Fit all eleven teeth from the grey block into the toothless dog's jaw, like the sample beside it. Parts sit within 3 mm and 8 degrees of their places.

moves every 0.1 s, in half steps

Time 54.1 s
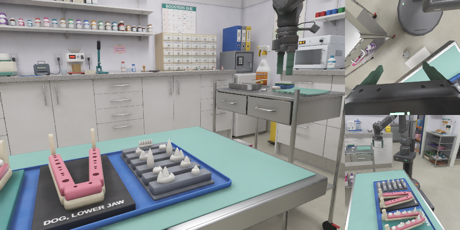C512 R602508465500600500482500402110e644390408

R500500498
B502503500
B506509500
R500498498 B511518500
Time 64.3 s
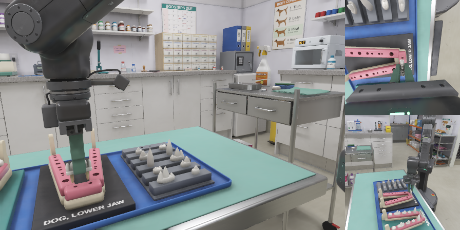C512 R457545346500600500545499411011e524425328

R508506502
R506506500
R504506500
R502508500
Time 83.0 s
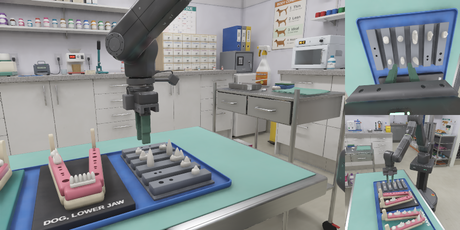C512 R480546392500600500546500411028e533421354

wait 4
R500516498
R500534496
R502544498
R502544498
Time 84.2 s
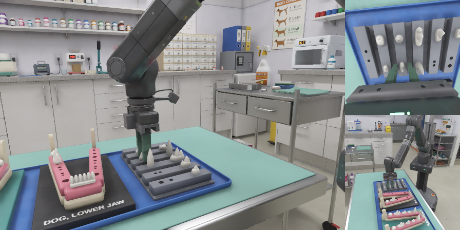C512 R480558392500600500546500411028e527428356

hold
R502498498500500500472
hold
hold
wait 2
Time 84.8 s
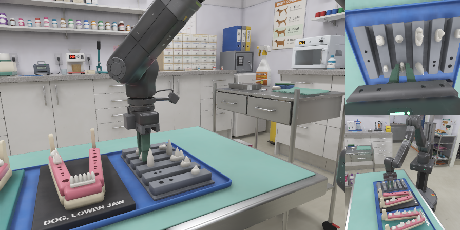C512 R480558392500600500546499411012e527428356

hold
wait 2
R500478500
R500458498
R496448494500494502500
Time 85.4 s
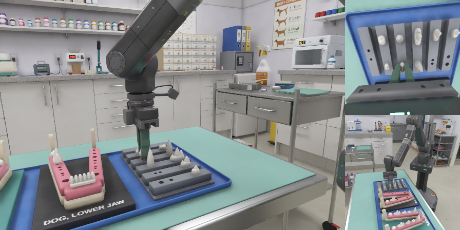C512 R480554392500600500546500411012e529426356

R486452488500482500500
R462460476500456500500
R440468460500430500500
R422476445500410500500
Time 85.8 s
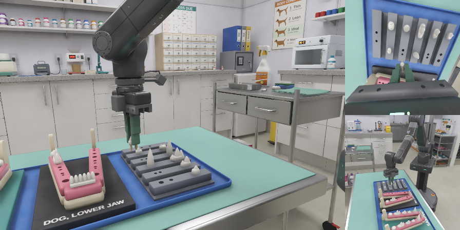C512 R474546388500600499565500424012e530423351

R412484439500396500500
R408490437500392500500
R410494437500392502500
R414500441500398502500
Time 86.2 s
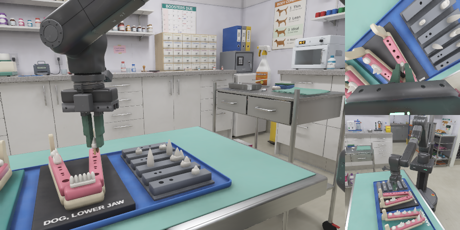C512 R452543373501600500600499502012e521431343

R422504447500408502500
R446508462500434502500
R470510478498460502500
R484506490498478500500
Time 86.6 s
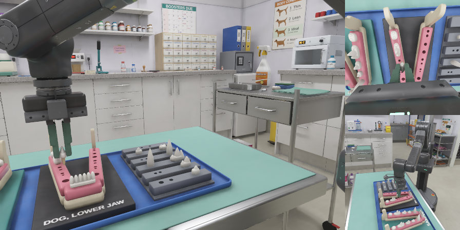C512 R440545365500600500586500551012e515439338

R492504494500488500500
hold
hold
R500498500
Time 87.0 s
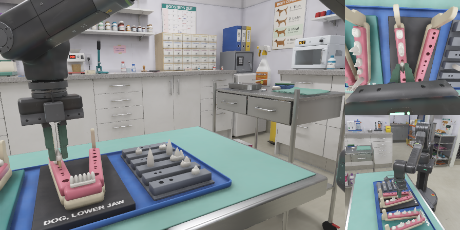C512 R439546364500600500583500556012e514440338

R500498500
hold
R502502500
R502508500
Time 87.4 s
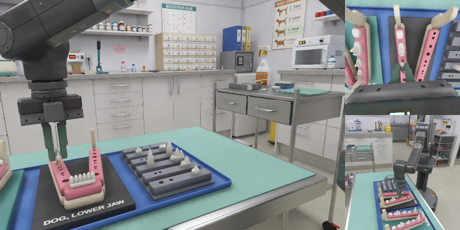C512 R438546364500600500583500556012e514440338

R502510500
R502510500
R502510500
R502510500
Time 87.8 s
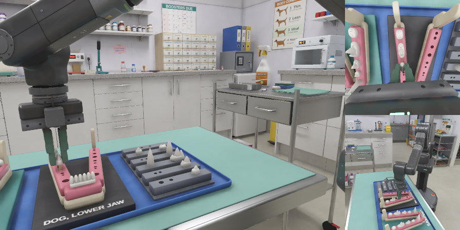C512 R438549364500600500583500556012e513441338

R502510500
R502508500
R502506500
R500506500500500500516
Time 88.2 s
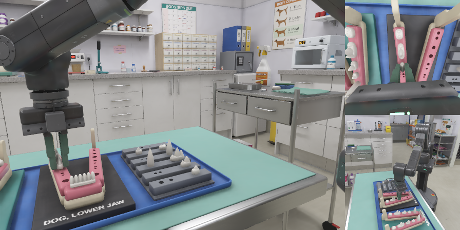C512 R438551364500600500583500555012e513442338

hold
hold
hold
hold
